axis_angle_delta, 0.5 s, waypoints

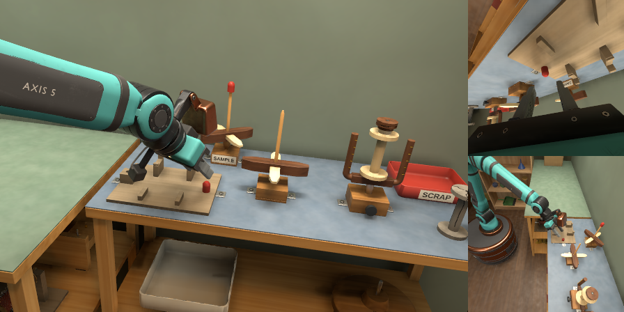R 621 -611 78, 46 -50 -73, 73 68 0, 42. Camera -91 -510 453, 88 -22 -43, -20 -98 8

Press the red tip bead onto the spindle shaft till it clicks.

position: 0.8 -1.2 -2.5; rotation: 0.08 0.76 -0.65 0.2; gripper: 3.7
